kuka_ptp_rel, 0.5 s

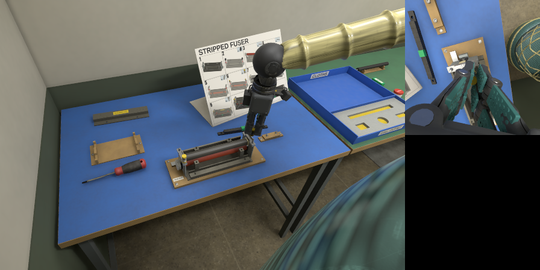R joints 138 75 26 130 -93 -70 8, 521 -405 142, 1 1 -100, -65 76 0, 8. Torso joints 703. Base. Camera 174 101 671, 55 -47 -69, -63 -78 3

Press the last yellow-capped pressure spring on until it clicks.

PTP_REL {A1 0.64, A2 1.24, A3 -0.92, A4 0.28, A5 -0.72, A6 -0.53, A7 -2.20}
GRIP(0.0)
SET_torso({t1 -0.9})
